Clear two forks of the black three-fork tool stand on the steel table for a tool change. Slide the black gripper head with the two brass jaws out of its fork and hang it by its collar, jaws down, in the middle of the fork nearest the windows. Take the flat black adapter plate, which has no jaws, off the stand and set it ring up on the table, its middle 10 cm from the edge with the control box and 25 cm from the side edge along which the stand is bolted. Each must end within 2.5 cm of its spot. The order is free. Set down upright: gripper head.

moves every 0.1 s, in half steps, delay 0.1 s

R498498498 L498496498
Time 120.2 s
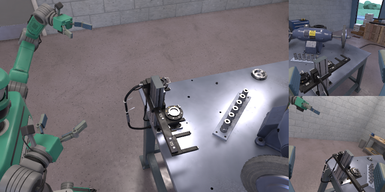C547 R443651368527507596596488474116e396678244 L436652489587511452455476414116e341706552

B503500500
B512499501
B524498503
R508500497 L508500497 B536496504
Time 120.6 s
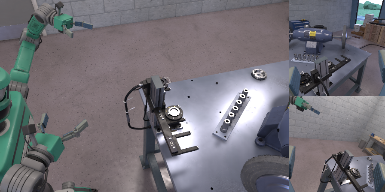C547 R447651369526507596596488475116e402678245 L439652490587511452456476414116e346706552

B546495505
B554495506
B561495506
B564494507
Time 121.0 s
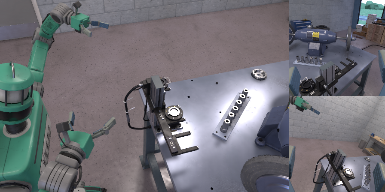C547 R471651372525507597596488476116e427678247 L462652492588511454457476413116e366705553

B565494507
B563495507
B560495506
B555495506
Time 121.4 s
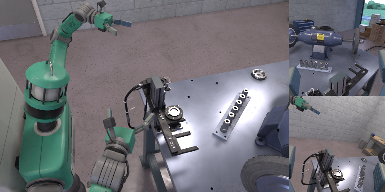C547 R499651376523507597597489478116e457678250 L488652497589511455459476412116e390706555

B546496505
B536497504
B525497503
B513498501
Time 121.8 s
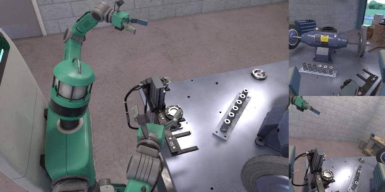C547 R516651379521507597597489480116e476678252 L503653499589511457460476412116e404706557

hold
hold
hold
hold
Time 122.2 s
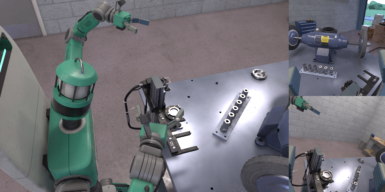C547 R516651379521507597597488479116e476678252 L502652499589511457460476411116e405706557

hold
hold
hold
L498498496
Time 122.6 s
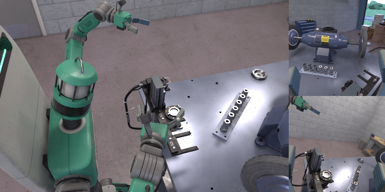C547 R516651379521507597597488479116e477678252 L503652499589511457460476412116e405706557

L508506499503498506500
L530524503506494518500
L557548507509490531500
L577572511512484545500
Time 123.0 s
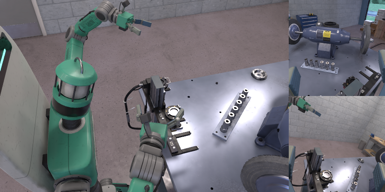C547 R516651379522507597597488479116e476678252 L510658501589524461467475409116e408701556

L588594518517480557500e565436484
L588608522522476562500e582438478
L581616525526472564500e592440471
L565612524528470560500e593448467
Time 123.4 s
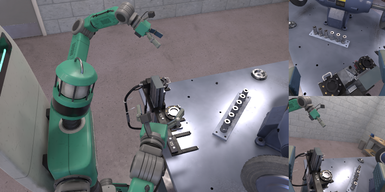C547 R517651379522507597597488479116e476678252 L529682506574565481494479402116e424688552

L546598524527472554500e587460466
L530576519524476544500e575470467
L517554512519482530500e556478473
L509530507512488517500e535488483
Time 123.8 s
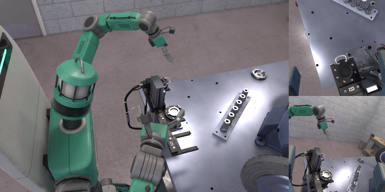C547 R517651379522507597597489479116e476678252 L537700510549587505515497401116e440681546

hold
L496498500502498502500
hold
hold
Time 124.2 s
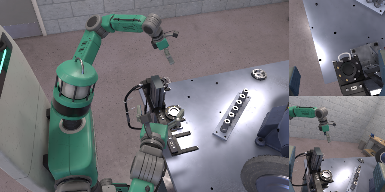C547 R516651379521507597597488479116e476678252 L538701511546588508517500402116e442681545

hold
hold
L496496498
L494494499
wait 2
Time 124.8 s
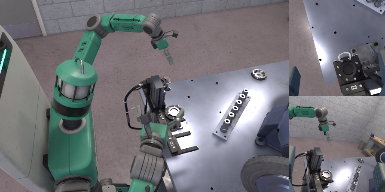C547 R516651379521507597597488479116e476678252 L537701511546588508517500402116e441681545

hold
L494522497500500500484
L489548491500500502500
L485572489
L485586485498502504500
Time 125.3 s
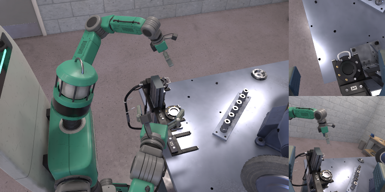C547 R516651379521507597597488479116e476678252 L536708510545589508518500402115e440684547

L483594486e499538516
L480592484498500504500e503538514
L479588486498500504500
L481580488
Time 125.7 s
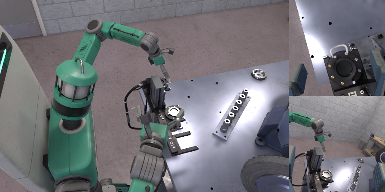C547 R517651379521507597597488479116e476678252 L533729506543590508517500401100e439691550

L481566490500500502500
L483552494
L487538495
L492526497
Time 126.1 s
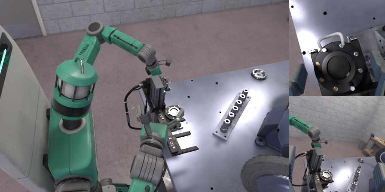C547 R516651379521507597597488479116e476678252 L529743505542591508517500401100e438695551

L496512498
L496502498
hold
L498496500500500500476
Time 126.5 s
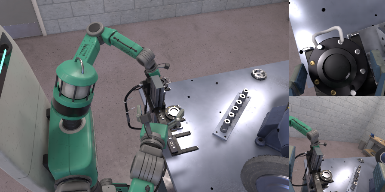C547 R516651379521507597597488479116e476678252 L529746505542591507517500401100e438696552

hold
hold
hold
L498496498
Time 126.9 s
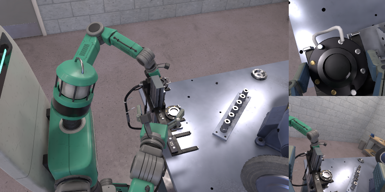C547 R516651379521507597597488479116e476678252 L529746505542591507517500401091e438696552

L500484498
L500474500
L500476500
L498484498e504504500
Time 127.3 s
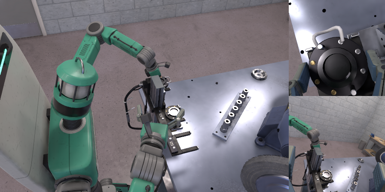C547 R517651379521507597597489479116e476678252 L529743505541591507517500401091e438694551

hold
hold
L518492504
L541490512
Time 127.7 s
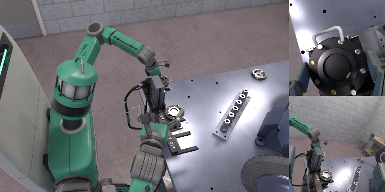C547 R516651379521507597597488479116e476678252 L531742505542591507517500401091e439695551

L566490518
L581492525
L582496539500502498500e548502481
L575502551500506498500e541512486
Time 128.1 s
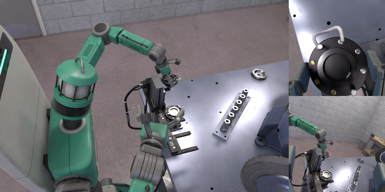C547 R517651379522507597597489479116e476678252 L547742512541591507516500401091e449693547

L560518565502510498500e530520493
L549534572502510498500
L536552565500508498500
L527566552500506498500
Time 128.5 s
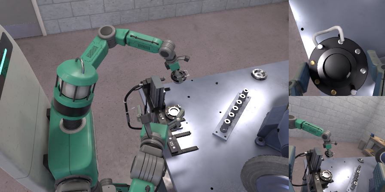C547 R517651379522507597597488479116e476678252 L559751526541591503510499400091e454698546

L515580537
L508586523e516540501
L501586514e514542501
L499576508
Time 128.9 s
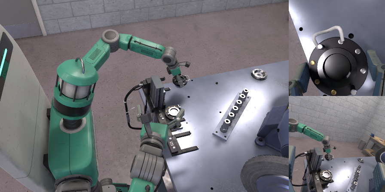C547 R517651379522507597597489479116e476678252 L563770532542591503508500400091e457706547

L498554502
L496534498
L496520498
L496514498
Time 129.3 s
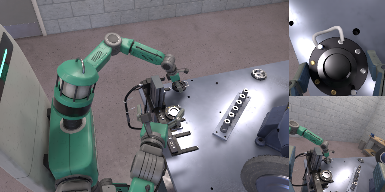C547 R517651379521507597597488479116e476678252 L563781533542591503508500400091e458710546

L498504498
R498498496
hold
hold
L498498498500500500510
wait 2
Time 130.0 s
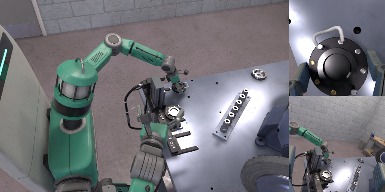C547 R516651379521507597597488479116e476678252 L563782533542591503508500400091e459710546

hold
hold
hold
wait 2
R511508487505496506460 L502472500
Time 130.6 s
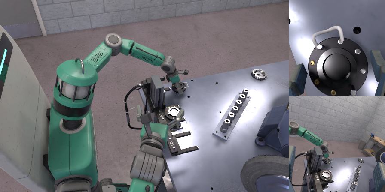C547 R517651379521507597597488479116e476678252 L563782533542591503508500400101e459710546

R526524474509492513460 L506444499
R544544458514488521460 L510414497e500478496
R554560449518486524500 L511398491
R553574447521484526460 L507390485
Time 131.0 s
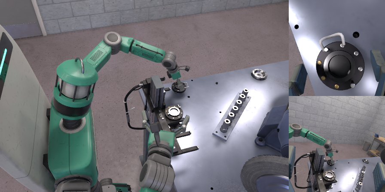C547 R524659373515502599599501485104e482693248 L564769533542591503508500400101e458705546

R546580450523484526460 L502388476
R538586454524486526460 L497390466e505458486
R531592461526490524460 L494396456e507466485
R523596470526492524460 L491406445500498500500
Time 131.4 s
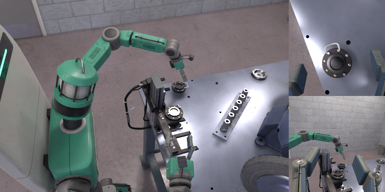C547 R534677363505486599597522498032e482710244 L565746527542591503508500400101e459696543

R516598476528492523471 L490414433500496498500
R509598485528496523500 L486428419502496496500
R503598494528500523500 L486440409502494496500
R496596502528502523500 L483450405500494498500e521468470
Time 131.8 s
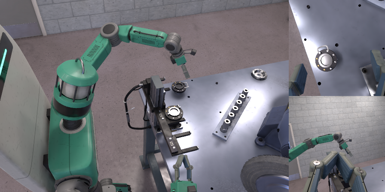C547 R538699358506467594592539508000e480719242 L563729512544590505511501401101e460686538

R495592511528504525500 L481458401500494498500e523470468
R492590519526508526500 L481466399500494498500e525468464
R486588525523510526500 L482470397500496498500e526466459
R483586534521512528500 L480478395500496498500e530468455
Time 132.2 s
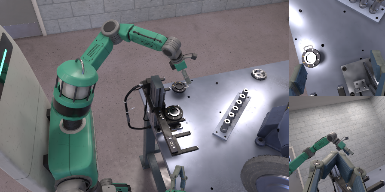C547 R537720361518450585583554514000e486726245 L560721490545589508516501401101e465679531

R482584540519514528500 L480482395500494496500e531468449
R478584546517514531500 L480490395500494496500e533472445
R477580552517516531500 L480494395500494496500e535474441
R473578561513516531500e554584563 L480496395e536474436
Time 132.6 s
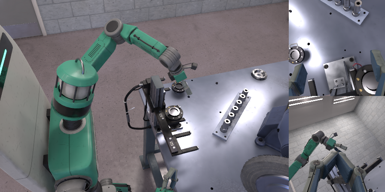C547 R533739369538445574570569515000e498738254 L556718466547588510520501402101e471672520

R472576567511518531500 L481498399500496498500e534476435
R471572573509518531500 L482498419500496498500e527482443
R467568579507518530500 L487498443500496498500e520490458
R468560585505520530500 L491498473
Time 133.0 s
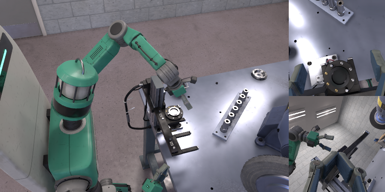C547 R527756384560451563554583514000e507760273 L553718446548587512524501403101e476667508

R468554589503520532500 L495498494
R468546591503520532500
R470538591501522532500
R474532591499522532500
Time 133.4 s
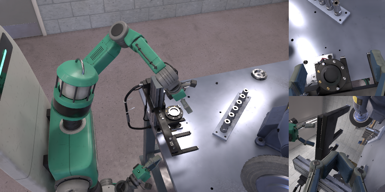C547 R521768403578465551536593509000e507781300 L553718444548587513524501403101e477667507

R476526589497520532500
R481518582495520533500
R485514578495520533500
R487512574493518533500
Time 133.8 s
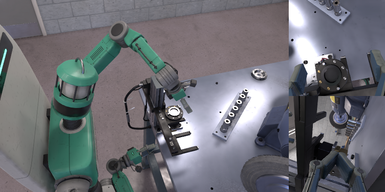C547 R517773421592487538513599503000e499793328 L553718444548587512524500403101e477667507

R488510567493516533500
R493506551495512529500
R495502533496506520500e467512551
R497500514497502510500e476510522
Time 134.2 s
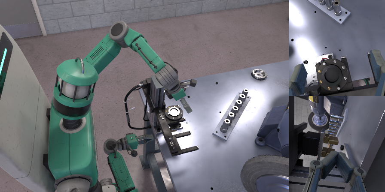C547 R515776435596509528491600497000e491796345 L553718445548587512524500403101e477667507

hold
hold
hold
hold
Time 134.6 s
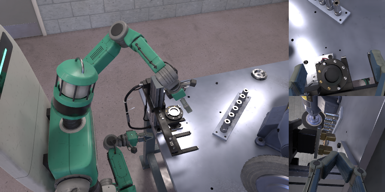C547 R515776436595512527488599496000e490797346 L553718445548587512524500403101e477667507

hold
R498496498
R496494496 L500496496
hold
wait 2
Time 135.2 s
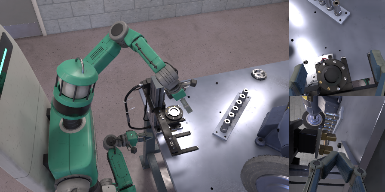C547 R514776436595512527488599496000e490797346 L553718444548587512524500403101e477667506

R513498509 L490514505
R528498520500502500500 L483536514498500502500
R543500532 L478558522499502506500
R552500539 L474568526499502506500e501532536
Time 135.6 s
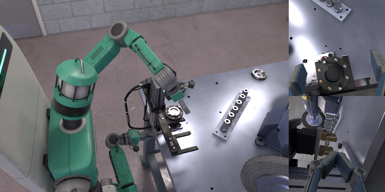C547 R520776440596512526488599496000e491795349 L550725447547588511524500403101e476669510

R553500535 L472570521499500506500e503534532
R553498527 L473562513498500504500e504528522
R552498517502500500500 L478552502e507522513
R547498512 L486540495
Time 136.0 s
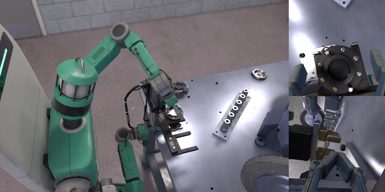C547 R532777447596512526488599497000e495791353 L545740451545589510523500403101e477675516

R541498508 L489532493
R535498507 L491524495
R531498505 L496510496
R529496505 L498500498500500500475
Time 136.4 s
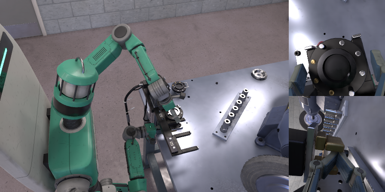C547 R540777450596512526488599497000e497789353 L544746451544589510523500403101e478676516

R527496506
R527498506
R525496506
R522496504
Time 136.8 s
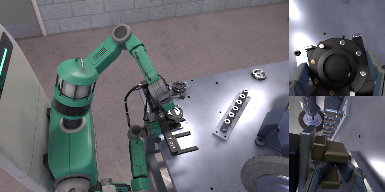C547 R547777451596512526488599497000e499787354 L544746451544589511523500403091e478676516

R520496502
R518496502
R510494501
hold
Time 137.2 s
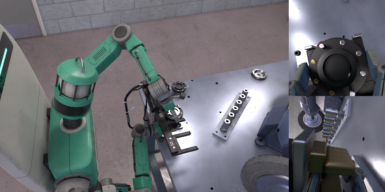C547 R550777453596512526488599497000e500786355 L544746451544589511523500403091e478676516

hold
R500492496
R500490498
R500486498 L500494496
R500484498 L498490496
R500482498 L496488496
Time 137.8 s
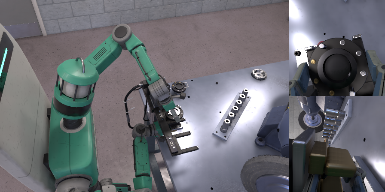C547 R551776453596511526489599497000e500786355 L544745451544589510523500403091e478676516

R500484498 L494488497
R500486498
hold
hold
R506488499 L502494498
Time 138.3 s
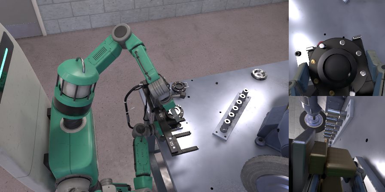C547 R551776453596511526490599497000e501786355 L544745451544589510523500403091e478676516

R512488501 L508494499
R516488503 L512494501
R518490502 L514496501
R522490504 L520496502e510514499
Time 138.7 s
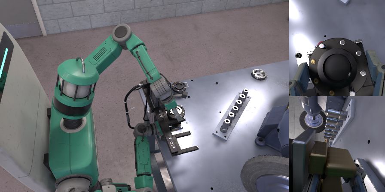C547 R554775453596511526490599497000e502784355 L547744452544589510523500403091e478676515

R529490505 L526496504e512516497
R537490509 L533496507e514516495
R543490508 L539494506
R547488504 L542494502
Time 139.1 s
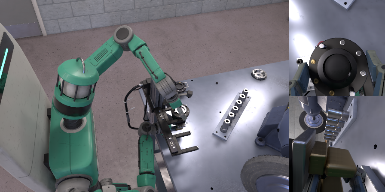C547 R561775455596510526490599497000e504781357 L555744454544589510523500403091e481679514

R548488496 L544494494
R543488484 L541494484
R536488475 L536494473
R529490461 L527494461e529514463
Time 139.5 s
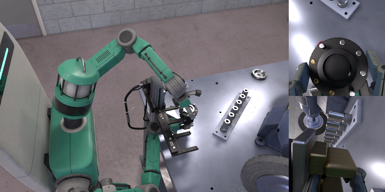C547 R571775454596510526490599498000e507779356 L565744453544589510523499403091e485680508

R524490452 L519494450e530514457
R519492446 L515496444e528512453
R515492442 L511496441e525508449
R513492443 L509496441e523508450
